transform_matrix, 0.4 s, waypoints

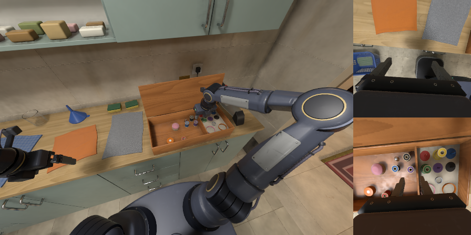R 462 -294 128, 26 0 -97, -1 -100 0, 40. L 314 362 221, 25 0 -97, 0 -100 0, 110. Base. Head -16 49. Camera 46 -22 657, 63 -19 -75, -28 -96 0
right matrix: 0.966 -0.009 0.260 0.462 -0.010 -1.000 0.002 -0.294 0.260 -0.005 -0.966 0.128; gripper: 0.040
left matrix: 0.967 0.004 0.255 0.314 0.004 -1.000 -0.002 0.362 0.255 0.003 -0.967 0.221; gripper: 0.110
base: 0.000 0.000 0.000
head: -0.286 0.848

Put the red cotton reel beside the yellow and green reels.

right matrix: 0.966 -0.010 0.260 0.415 -0.011 -1.000 0.001 -0.210 0.260 -0.004 -0.966 0.127
left matrix: 0.967 0.003 0.255 0.314 0.004 -1.000 -0.002 0.362 0.255 0.003 -0.967 0.221
